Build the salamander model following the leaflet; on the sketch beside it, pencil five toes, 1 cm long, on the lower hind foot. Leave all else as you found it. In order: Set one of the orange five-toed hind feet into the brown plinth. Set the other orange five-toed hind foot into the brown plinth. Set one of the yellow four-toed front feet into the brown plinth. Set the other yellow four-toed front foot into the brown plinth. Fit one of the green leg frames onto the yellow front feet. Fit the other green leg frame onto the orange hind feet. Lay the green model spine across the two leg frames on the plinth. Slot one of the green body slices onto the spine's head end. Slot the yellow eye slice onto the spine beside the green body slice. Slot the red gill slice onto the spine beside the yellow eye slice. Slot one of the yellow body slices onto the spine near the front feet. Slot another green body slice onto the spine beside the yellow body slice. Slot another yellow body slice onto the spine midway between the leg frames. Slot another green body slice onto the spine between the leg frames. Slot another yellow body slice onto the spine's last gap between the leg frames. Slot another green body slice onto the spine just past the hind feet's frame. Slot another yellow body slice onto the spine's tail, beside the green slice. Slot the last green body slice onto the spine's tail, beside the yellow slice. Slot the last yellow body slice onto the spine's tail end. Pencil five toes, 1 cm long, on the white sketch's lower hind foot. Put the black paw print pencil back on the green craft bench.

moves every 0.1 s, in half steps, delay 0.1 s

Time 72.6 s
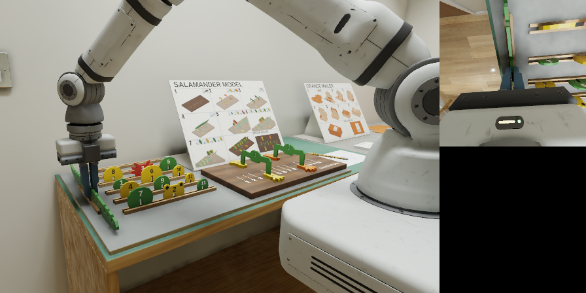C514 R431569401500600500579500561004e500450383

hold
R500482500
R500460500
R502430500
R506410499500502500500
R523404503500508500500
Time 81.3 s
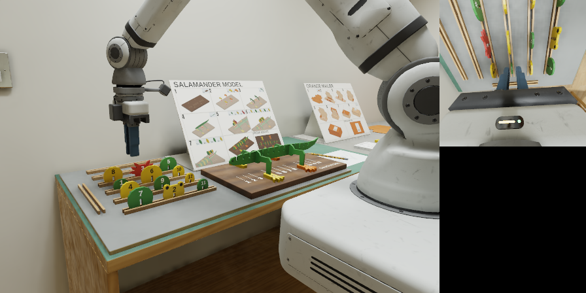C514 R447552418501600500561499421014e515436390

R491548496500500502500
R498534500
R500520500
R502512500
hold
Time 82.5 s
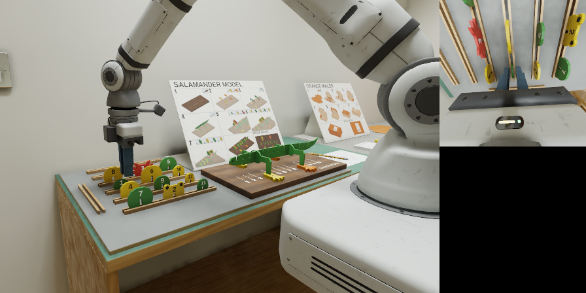C514 R446564417500600500561500421014e509442391

R498524500
R502516500
R502510500
hold
hold
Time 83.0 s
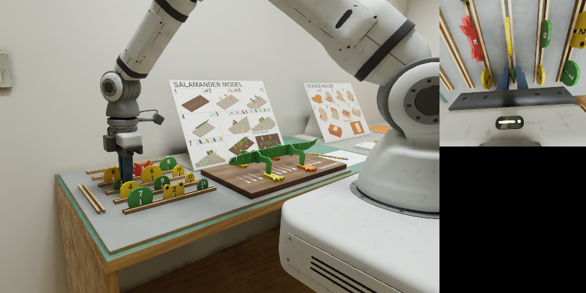C514 R446568417501600500561499421014e508444392

R500500500500500500486
hold
hold
hold
hold
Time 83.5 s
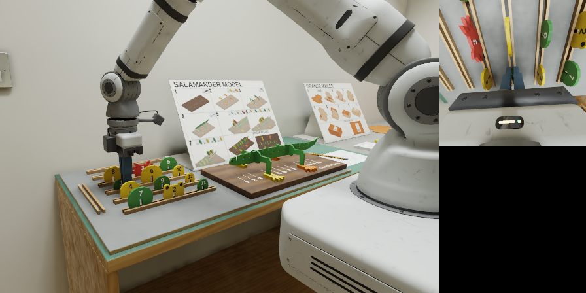C514 R446568417501600500561499421004e508444392

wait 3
R500482500
R500462500
R500432500
R502414501
R513404503500492500500
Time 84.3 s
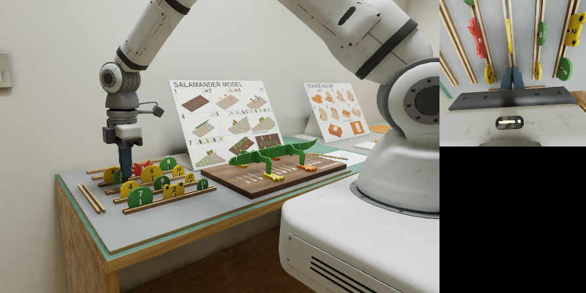C514 R445558417501600500561500421004e513438390

R526410506500482500500
R542440510500472500500
R553476514500466500500
R555496515500462498500
R555498515500462498500
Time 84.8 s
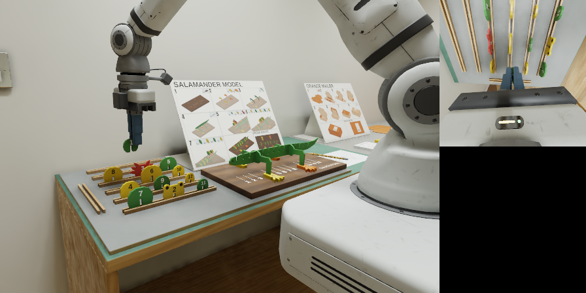C514 R455543420500600500577500436004e524428389

R557498515500462500500
R557498515500462500500
R558498517500462500500
R555500515500462500500
R557500515500464500500
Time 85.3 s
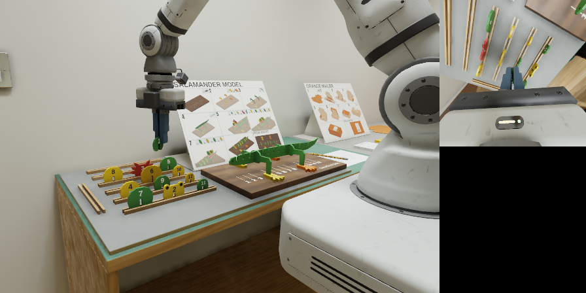C514 R469542424500600500594500466004e533423389

R557500515502462500500
R555498515501462498500
R555498515500462498500
R555498515500462500500
R558498517500462500500
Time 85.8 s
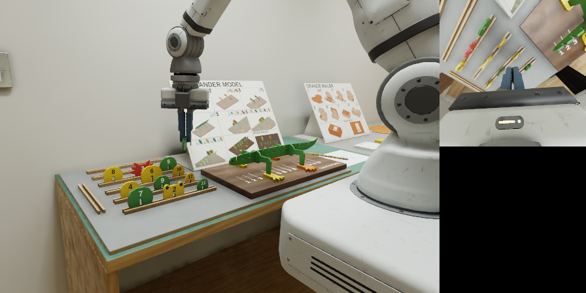C514 R484542429500600500600500500004e541419390

R557498515500462500500
R557500515500464500500
R555500515502464500500
R555498515501462498500
R555498515500462498500
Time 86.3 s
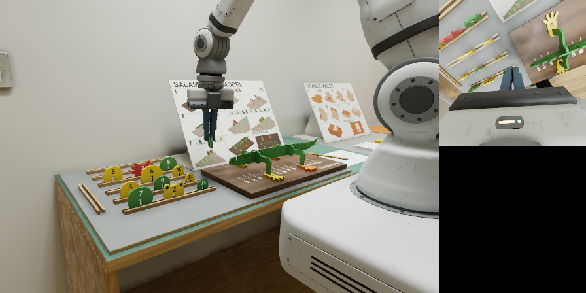C514 R498542433499600500594500533004e549416390

R555498515500464500500
R548500513500468500500
R540502511502474500500
R524510506501482498500
R514518505500490498500
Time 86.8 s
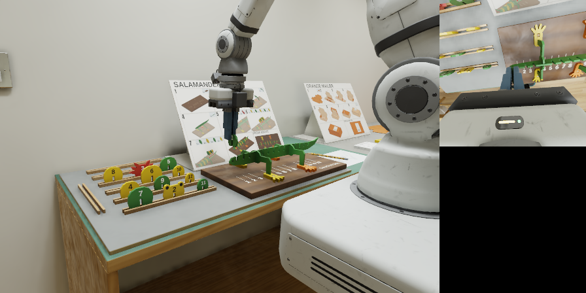C514 R511542436500600500581500558004e554415390

R506518501
R502512500
hold
R500502500
hold
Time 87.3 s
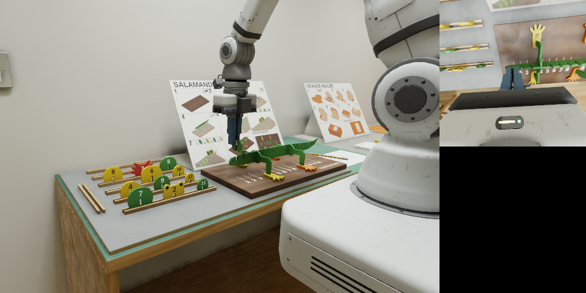C514 R512545437500600500580500561004e552415392

hold
hold
R499508502502500500500
R499516502502498500500
R500522502
R500522500
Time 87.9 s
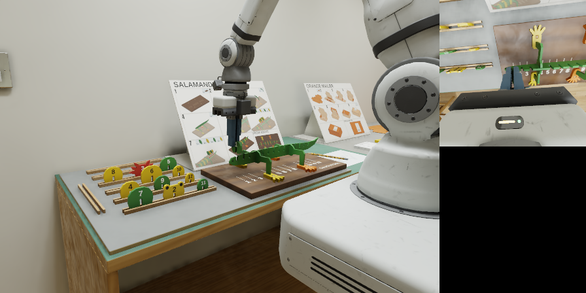C514 R512548437501600500579499561004e551417394

R500522500
R500522500
R500522500
R500520500
R500516500
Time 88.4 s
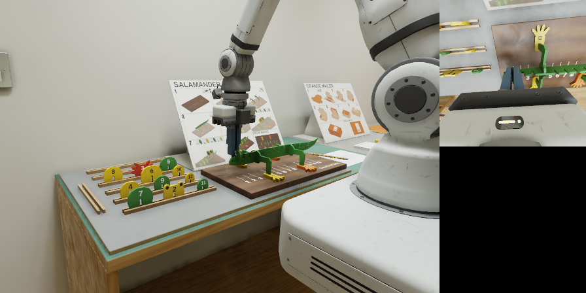C514 R512554437501600500579499561004e548419397

R500510500
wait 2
R500500500
hold
R500500500500500500510
hold
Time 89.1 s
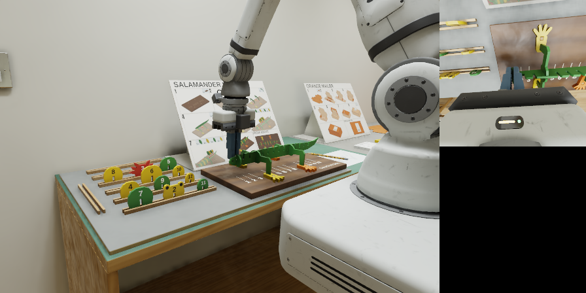C514 R512556437501600500579499561004e547420398

hold
hold
hold
hold
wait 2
R500480500
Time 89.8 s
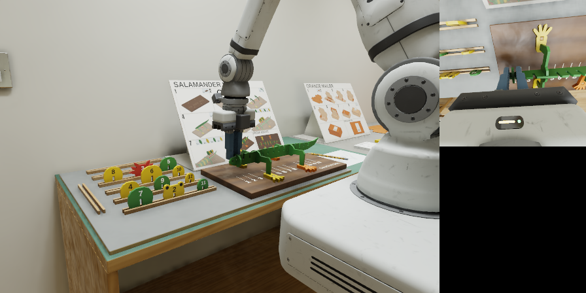C514 R512556437501600500579499561014e547420398

R500460498
R492442492500490502500
R484442483500478500500
R473464476500470500500
R469490473500464500500
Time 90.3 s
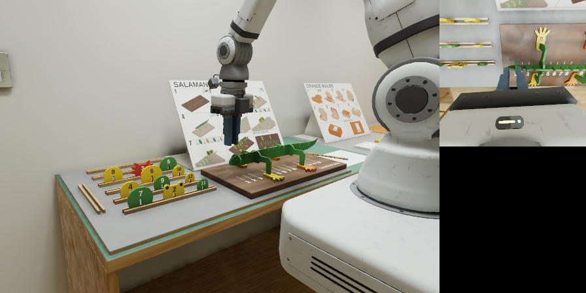C514 R509544434500600501570499571014e552415390

R468502471500462500500
R468502471500462500500
R468502469500462500500
R468504469500462500500
R468504471500460500500
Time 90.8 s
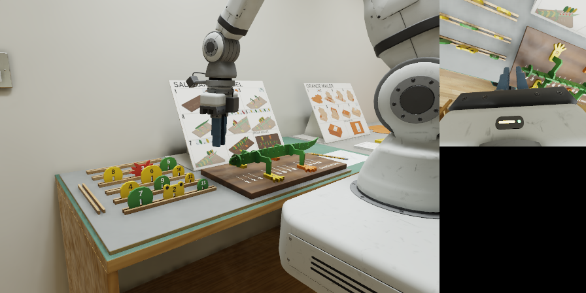C514 R500545426500600501542499591014e548415387

R468502471498460500500
R468502471498462500500
R466502469500462500500
R466502469500462500500
R468502471500462500500
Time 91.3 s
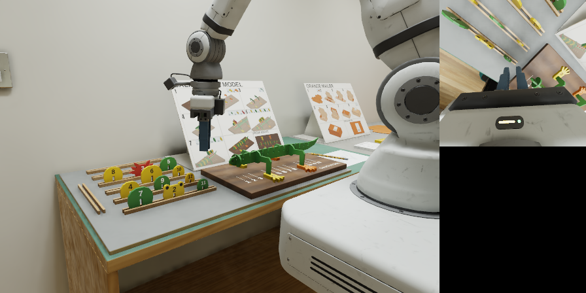C514 R492545418500600501508499600014e544416385

R468504471500462500500
R468504471500462500500
R468502469500462500500
R468502471498462500500
R468502471498462500500
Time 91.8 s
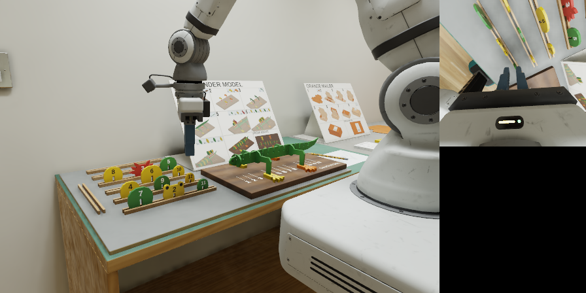C514 R483546410500600500473500596014e539418382

R468502471500462500500
R468504469500460500500
R470512470500462500500
R476532477500470500500
R482548484500480500500
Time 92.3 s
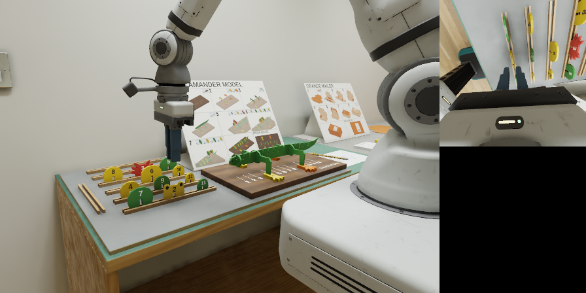C514 R476550403500600500443500582014e533420380

R490546492498490500500
R495534497499496502500
R500520498
R501514498
R500506500
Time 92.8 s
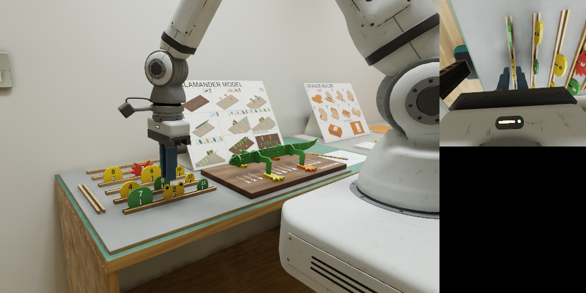C514 R474558401500600500439500579014e527424382

hold
hold
hold
hold
R498516500501498498500
R498532500
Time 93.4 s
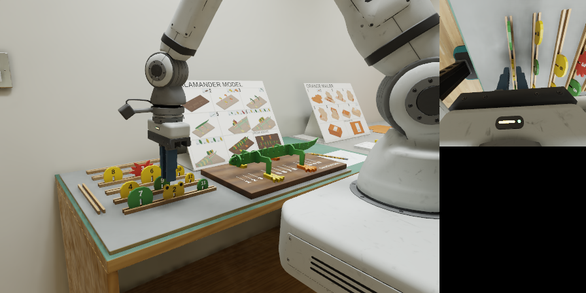C514 R474559402500600500439500579014e526425382

R498538500
R500530500
R502522500
R500514500
hold
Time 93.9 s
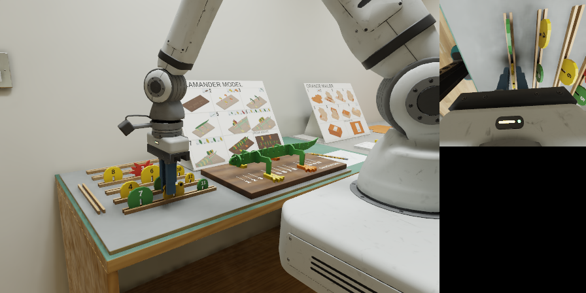C514 R474567402501600500439500579014e521429384

R500502500
R500500500500500500486
hold
hold
hold
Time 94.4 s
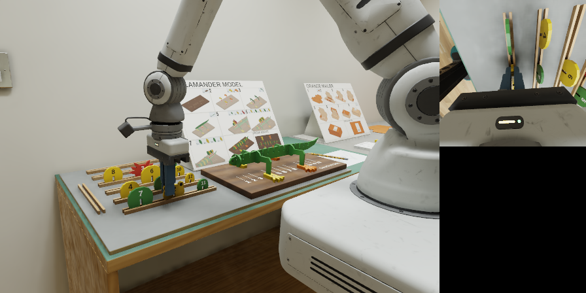C514 R474567402501600500439500579004e521429384

hold
hold
R500482500
R500462500
R500434500
R502414500500502500500
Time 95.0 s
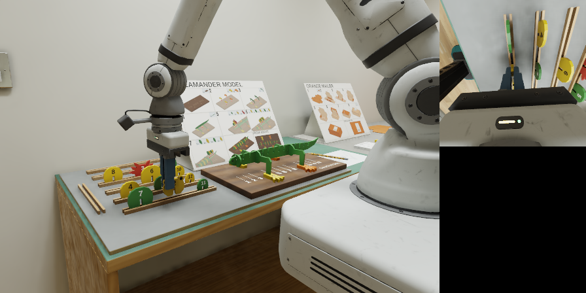C514 R474560402501600500439500579004e525425382

R508404506500508500500
R518408514500518500500
R526440522500528498500
R534474529500534498500
R537496532500536500500
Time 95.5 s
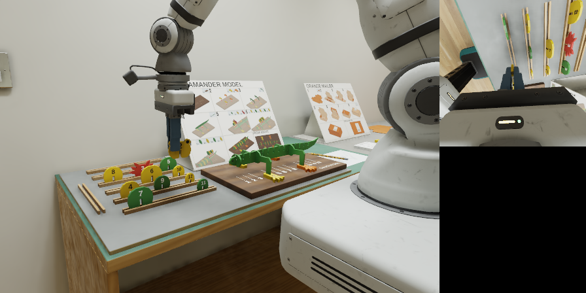C514 R479541406501600500454500589004e539417380

R537500534500538500500
R537500532500538500500
R534500531500538500500
R535500533500538500500
R537500532500538500500
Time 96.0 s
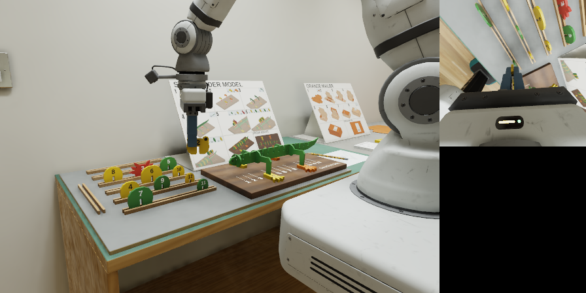C514 R488541415500600500487500599004e544415382

R537500532500538500500
R537498532500538500500
R537498532502538500500
R537500532502538500500
R536500530500538500500
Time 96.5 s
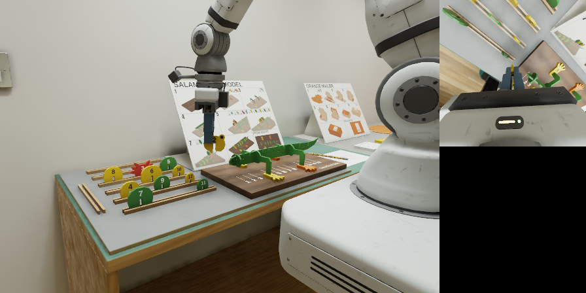C514 R498541423500600500522500598004e549414385

R537500532500538500500
R537500532500538500500
R537500532500538500500
R537498532500538500500
R537498532500538500500
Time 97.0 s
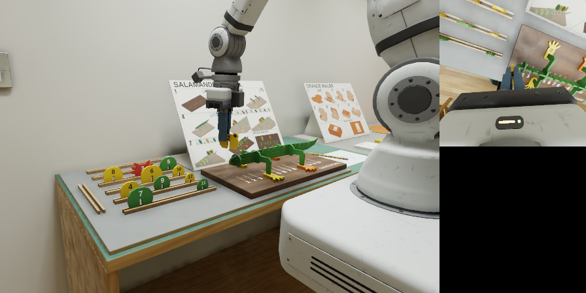C514 R507541432500600500554500584004e553414388

R537500532500538498500
R534500531500536498500
R529500528500532500500
R524502521500526500500
R518510514502518500500
